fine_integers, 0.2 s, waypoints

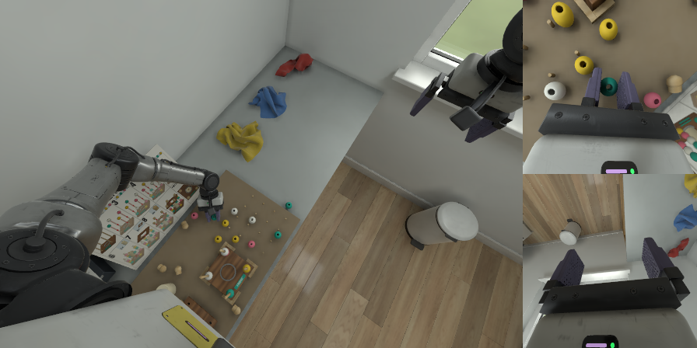R 611 -110 1448, 0 0 -100, 0 100 0, 94. L 247 298 876, -51 -43 -74, -64 77 0, 27. Base. Camera 207 32 1789, 31 21 -92, 56 -83 0
61129,-10972,144784,1,31411,-3,9400,24733,29780,87629,8308,-22887,3151,2678,0,0,0

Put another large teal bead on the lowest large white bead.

61128,-10951,144812,-8,31407,-1,9400,15360,23615,96508,8291,-22926,3251,2070,-56,-5,2
